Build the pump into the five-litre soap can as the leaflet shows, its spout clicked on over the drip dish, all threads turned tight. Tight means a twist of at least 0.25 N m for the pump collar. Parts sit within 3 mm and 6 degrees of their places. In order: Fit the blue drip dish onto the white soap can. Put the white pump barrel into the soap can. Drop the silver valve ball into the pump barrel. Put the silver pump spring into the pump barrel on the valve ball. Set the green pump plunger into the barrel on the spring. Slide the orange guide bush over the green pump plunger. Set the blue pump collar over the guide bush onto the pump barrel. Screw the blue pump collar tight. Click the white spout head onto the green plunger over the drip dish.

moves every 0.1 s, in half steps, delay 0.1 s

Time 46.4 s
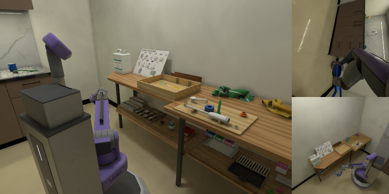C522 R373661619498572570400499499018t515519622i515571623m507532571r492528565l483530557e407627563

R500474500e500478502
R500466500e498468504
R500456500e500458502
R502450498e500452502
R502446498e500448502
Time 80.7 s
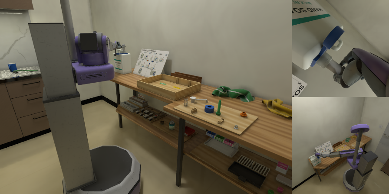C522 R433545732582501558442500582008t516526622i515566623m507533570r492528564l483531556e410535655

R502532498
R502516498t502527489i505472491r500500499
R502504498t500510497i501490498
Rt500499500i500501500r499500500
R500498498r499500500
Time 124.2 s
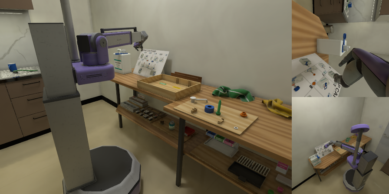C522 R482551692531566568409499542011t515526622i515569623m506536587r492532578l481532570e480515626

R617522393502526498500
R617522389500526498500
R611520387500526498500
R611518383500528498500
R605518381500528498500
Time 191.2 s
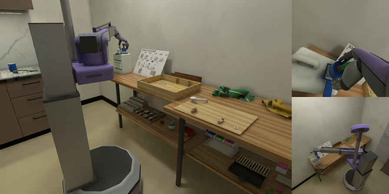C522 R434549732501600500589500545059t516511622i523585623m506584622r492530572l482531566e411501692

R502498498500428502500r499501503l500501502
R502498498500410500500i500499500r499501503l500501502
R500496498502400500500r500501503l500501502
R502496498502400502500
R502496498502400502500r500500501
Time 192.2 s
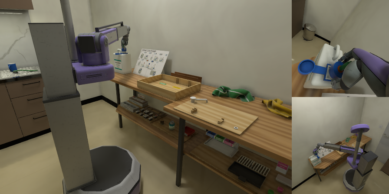C522 R434549733501600500458501591058t516511622i524584623m506584623r491531578l482532570e443501683

R500496498500460502500t499505500i500494500m500495500
Ri500494500
R500498496t500504500i500494500m500495500
Rm500496500
R500498498500500500500t500497500i500501500m500495500
Rt501514497i499492499m500493498r500499498l501500499
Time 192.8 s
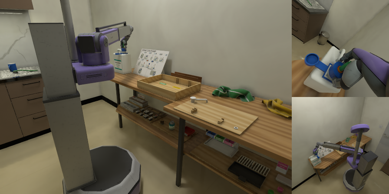C522 R434549733500600500438500578048t515514622i524578623m506578623r491531578l482532570e450501688

Rt503531491i498483498m500486496r500499496l501499496
R502498498500504500500t505543484i498477496m500478493l502499496
R500498498500522500500t504541484r500499496l502499496
R500498498500546500500t504542483i498475494m499476492r500499496l502500496
R500498496500574500500t504541483r500499496l501499496
R500498496500592500500t504536487i497479496m499480494r500499496l501499496
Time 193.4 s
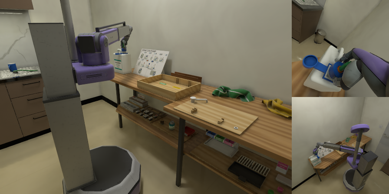C522 R434549733500600500450500586043t515518622i524576623m507577623r492530574l484531564e447501686

R500498496502598498500t504529491i497484497m499484496r500499496l500499496
R500498496502600498500t503520495i498488498m500488497r500499496
R500498496502602498500t503514497i499490499m500491498r500499496l500500498
R500498496500602500500t502510498i499492499m500493498r500499496l500501498
R500498496500602498500t501512498i499490499m500490498r500500496
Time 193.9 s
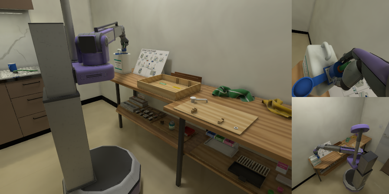C522 R434549733500600500528500596045t515518622i524577623m506578623r492528568l483530559e428501679

R500498496500598498500t502519496i498486499m499486497
R500498496500586498500t503532489i498480496m499480494r500501498l501500501
R500498496500570498500t504541483i497474494m499475491r500501498
R498498494498542498500t503539485i497476495m499478492
Rt503537487i497478496m499479493r500500497
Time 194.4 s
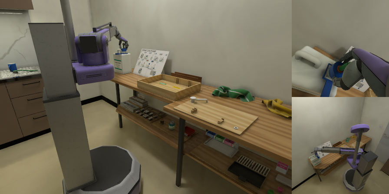C522 R435549733500600501587499550043t516517622i524576623m506577623r492529565l484531557e413501690

Rt503533488i497480496m500481494l500501500
Rt502527492i498483497m500485496
Rt500519495i498487498m500489497
R500496498500500500500t500516497i499489499m500490498
Rl501499501
hold
R498498496t500517496
R500498498
hold
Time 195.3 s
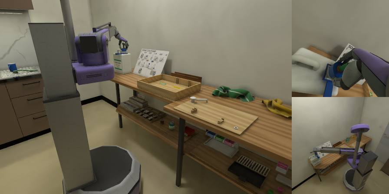C522 R435549733501600500590499543045t516517622i524576623m507577623r492528564l483531556e411501692

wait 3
Rt500509499i499494500m500495499r500500499
Rt501500500i500501500m500501500r500501500l500501500
Rt500499500r499500500l500500499
Rr500500499l500499500
Rt500499500i500501500m500501500r500499500l500499500
hold
Rt500495500i500505500m500505500r500500501l500500501
Ri499506500r500500503l501499505
Rt499497500r499502507l500501507
Rt499500500i499502500r499501507l500501506
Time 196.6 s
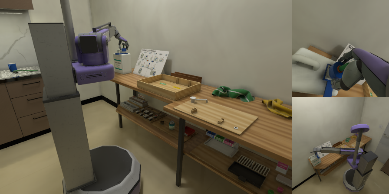C522 R435549733501600500590499543058t516510622i524583623m507583623r493528567l483530559e411501692

R500498496500488500500t499501500l499502509
R500498496500466500500i500499500r500501503
R500498496500440502500t500501500r500501503l500501506
R500498496500418502500r500501503
R500498496500404500500r499501503
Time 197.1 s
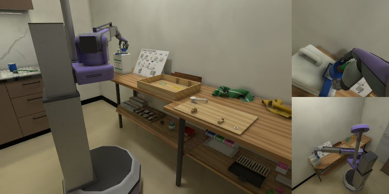C522 R434550733500600500575500566057t515511622i524583623m507584623r492530576l482531568e415501687

R500496496500398500500l500501502
R502496498500400500500
R502496498502398502500
R502498500502400502500
R502498500500400502500
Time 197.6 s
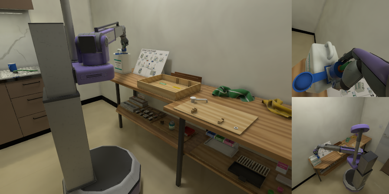C522 R434550732501600500499500600057t515512622i524583623m507584623r491531578l481532570e433501679

R500496500500406502500
R500496498500420502500
R500496498500444502500t500503500m500496500
R500498498500472502500t500505500i500497500m500494500
Ri500493500
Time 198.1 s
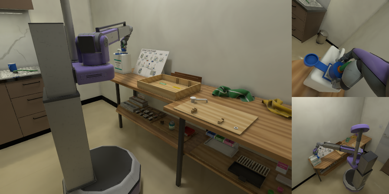C522 R434549733501600500439500579054t515513622i524583623m507582623r491531578l481532570e449501687

R500498496i500492500m500494500
Rt500506499i500501500m500495499r500500499l501500500
Rt502524494i499495500m499487496r501499496l501500497
Rt504538486i498486498m499479492l502499496
Rt504540484i498483498m499477492r500499496
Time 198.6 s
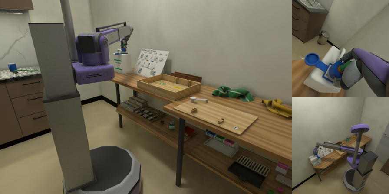C522 R434550733500600500438500578045t515518622i523578623m506577623r492531576l482532569e450501688

R498496498500512500500t505544481i498478495m499471490r500499496l502500496
R498496498500534500500t504541483i499479496m500473491r500499496l502500496
R498498498500562500500t503536487i499483497m501477493r500499496l501499496
R500498498500584500500t502529491i499489499m501481495r500499496l501499496
R500498496502596500500t501521494i499493499m500485496r500499496l500499496
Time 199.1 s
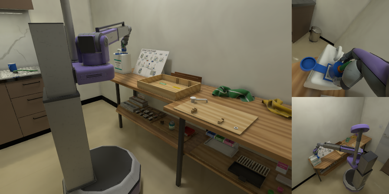C522 R434550733500600499462501592043t515518622i524576623m506577623r492529571l483531562e446501685

R500498496502602500500t501516496i499496499m500488497r500499496
R498498496502602500500t501512498i499497500m500489498r500499496l500500498
R498498496500602498500t501510499i499497500m500489498r500500496l501501498
R498498496500602498500t502516497i499494500m500485497l501501499
R500498496500604498500t503526493i498488499m499480494l501501501
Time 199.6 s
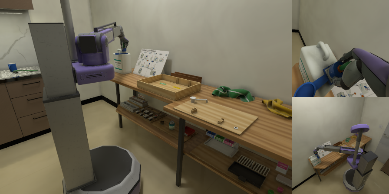C522 R434550733499600500544501590045t515518622i524578623m507578624r492528566l483531557e427501680

R500498496500594498500t504535488i498482498m499475492r500501498l500500501
R500498496500578498500
R500496496500556498500t503533488i498484497m499476492
R500496496500528498500t502529491i498487498m499480494r499500498
Rt501523494i498490499m500483496l501500500
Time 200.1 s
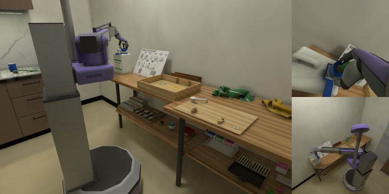C522 R434550733500600501590500544043t516519622i524577623m506577624r492529565l483531557e412501690

Rt501520495i498491499m500484496
Rt500517495i499493499m500485496r500500498
Rt500512497i499494499m500489497l501500500
Rt500504499i500498500m500496499r500500499l500500501
Rt500500501i500500501m500501500r500500501l500500501
Ri500501500
Rt499500500m500501500
Rt500500499i500501500r500500499
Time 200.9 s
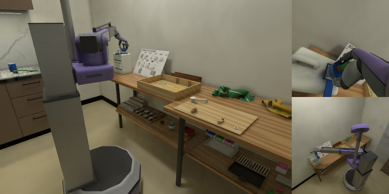C522 R434550732501600500590499543048t516517623i524580623m506580624r492529565l483531557e411501691

Rt500497499i500503500m500503500
R500498498t500493499i499506500m500505499r499500503l500500502
Rt499494500m500504499r499501506l500499505
Rt499497500i500502500l500501508
R500498498500496502500i500499500m500499500l500501505
